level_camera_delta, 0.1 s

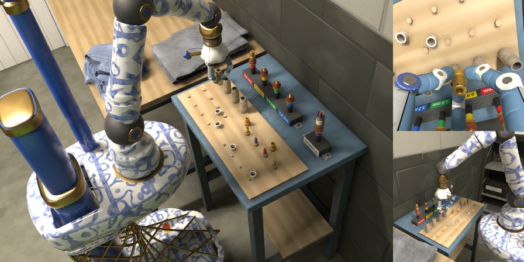R -68 978 1122, 0 100 0, 41 0 91, 15, tips 0 -15 146, 14 8 146, -14 8 146. Base. Camera 1101, -11 74 67, 99 14 0

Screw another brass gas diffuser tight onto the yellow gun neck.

R514464504500445500485t500505498i494496497m507495496
